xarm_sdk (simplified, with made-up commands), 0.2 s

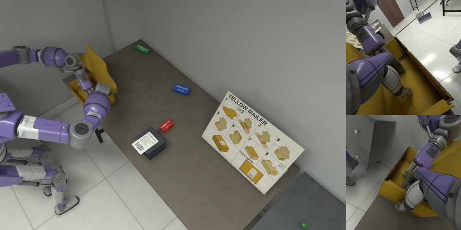R 489 -92 831, 0 -4 -100, 0 100 -4, 50, tips 15 14 124, 21 78 125, 4 81 126, -12 78 122. L 482 29 819, 1 4 -100, 7 100 4, 51, tips 15 -14 124, 21 -79 125, 4 -81 125, -13 -79 122. Base. Camera 206 -1082 2026, 38 45 -81, 76 -65 0
right.set_servo_cartesian([488.8, -91.5, 830.8, -177.8, 0.0, -180.0])
right.set_gripper_position(444)
right.move_thumb(14.9, 14.5, 124.4)
right.move_index(20.9, 78.5, 125.3)
right.move_middle(3.8, 80.7, 125.5)
right.move_ring(-12.2, 77.7, 121.6)
left.set_servo_cartesian([482.1, 29.2, 818.8, 177.7, 0.3, 175.7])
left.set_gripper_position(450)
left.move_thumb(15.1, -13.9, 124.4)
left.move_index(20.8, -78.7, 125.5)
left.move_middle(4.5, -80.7, 125.3)
left.move_ring(-12.5, -79.2, 121.6)
base.move(0.0, 0.0, 0.0)

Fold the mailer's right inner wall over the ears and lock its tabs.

right.set_servo_cartesian([488.0, -93.7, 826.9, -177.2, -0.2, -179.7])
right.set_gripper_position(437)
right.move_thumb(14.9, 18.5, 124.4)
right.move_index(20.9, 80.8, 125.3)
right.move_middle(4.2, 82.4, 125.7)
right.move_ring(-12.2, 72.8, 121.6)
left.set_servo_cartesian([481.9, 32.1, 808.9, 176.1, 0.0, 175.8])
left.set_gripper_position(446)
left.move_thumb(15.0, -14.3, 123.6)
left.move_index(20.8, -79.5, 125.5)
left.move_middle(4.3, -80.2, 125.3)
left.move_ring(-12.4, -79.6, 121.6)
base.move(0.1, -0.1, 0.0)
